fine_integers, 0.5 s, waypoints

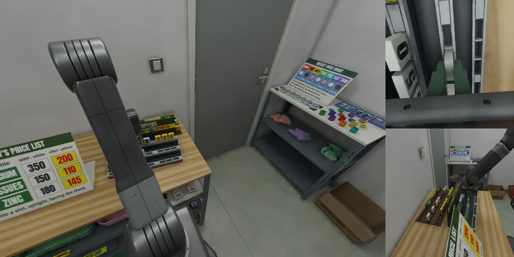R 521 2 90, 0 0 -100, -99 13 0, 11. Base. Camera -91 -34 733, 68 -31 -66, -41 -91 0
52073,205,9019,20710,-23621,-57,1072,0,0,0

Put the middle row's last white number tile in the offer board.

52055,181,9857,20720,-23633,-48,2573,-4,3,-2
